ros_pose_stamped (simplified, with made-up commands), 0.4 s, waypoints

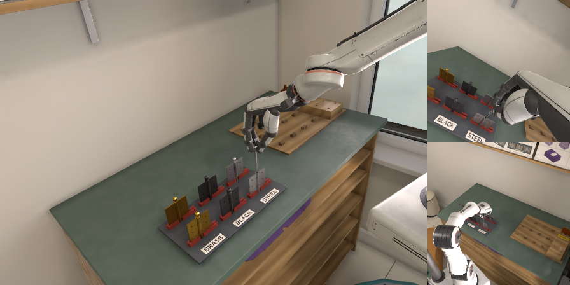R 468 319 184, 9 15 -98, 97 22 12, 0, tips 20 60 175, 35 79 179, 8 70 175, -14 61 80, -31 59 72. Base. Camera -154 782 671, 76 -39 -51, -51 -85 -11
pose: {position: {x: 0.4681, y: 0.3195, z: 0.1840}, orientation: {x: -0.619, y: -0.781, z: -0.086, w: 0.014}}
gripper: {position: 0.0000}
thumb: {thumb_x: 0.0200, thumb_y: 0.0602, thumb_z: 0.1751}
index: {index_x: 0.0347, index_y: 0.0792, index_z: 0.1787}
middle: {middle_x: 0.0082, middle_y: 0.0696, middle_z: 0.1754}
ring: {ring_x: -0.0141, ring_y: 0.0606, ring_z: 0.0796}
little: {little_x: -0.0313, little_y: 0.0595, little_z: 0.0720}
base: {forward: 0.0000, left: 0.0000, turn_left: 0.000}

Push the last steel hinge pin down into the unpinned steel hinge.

pose: {position: {x: 0.4682, y: 0.3198, z: 0.1743}, orientation: {x: -0.619, y: -0.781, z: -0.087, w: 0.013}}
thumb: {thumb_x: 0.0223, thumb_y: 0.0669, thumb_z: 0.1731}
index: {index_x: 0.0320, index_y: 0.0715, index_z: 0.1758}
middle: {middle_x: 0.0092, middle_y: 0.0696, middle_z: 0.1753}
ring: {ring_x: -0.0145, ring_y: 0.0607, ring_z: 0.0796}
little: {little_x: -0.0304, little_y: 0.0588, little_z: 0.0722}
base: {forward: -0.0002, left: 0.0002, turn_left: 0.000}
